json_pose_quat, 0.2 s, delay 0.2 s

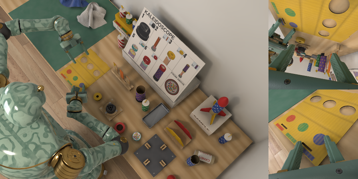R 378 120 18, 56 63 -54, 75 -67 0, 46. L 497 209 110, -12 -74 -66, 99 -10 -7, 77. Base. Camera 198 -502 1416, 26 25 -93, 69 -72 -1
{"right": {"position": [0.378, 0.120, 0.018], "rotation": [0.197, -0.801, -0.358, -0.437], "gripper": 0.046}, "left": {"position": [0.497, 0.209, 0.110], "rotation": [0.249, 0.666, 0.623, -0.326], "gripper": 0.077}, "base": [0.000, 0.000, 0.000]}

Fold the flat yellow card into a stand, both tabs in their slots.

{"right": {"position": [0.373, 0.119, 0.012], "rotation": [0.209, -0.797, -0.372, -0.426]}, "left": {"position": [0.527, 0.189, 0.086], "rotation": [0.153, 0.701, 0.661, -0.219], "gripper": 0.092}}
